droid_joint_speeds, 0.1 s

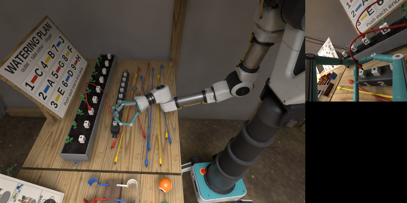R joints -6 1 7 74 -66 30 -138, 621 -190 85, 93 33 -14, -2 -34 -94, 12, tips 0 -11 166, 13 7 166, -10 6 166. Torso joints 528. Base. Camera 473 331 786, -8 -65 -76, -99 11 1

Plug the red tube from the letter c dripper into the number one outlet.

[0.00, 0.00, 0.00, -0.01, 0.00, 0.00, 0.00, 1.00, 0.000, 0.000, -0.012, 0.000, 0.000, 0.000, 0.000, 0.000, 0.000, 0.000, 0.000, 0.000, 0.00]
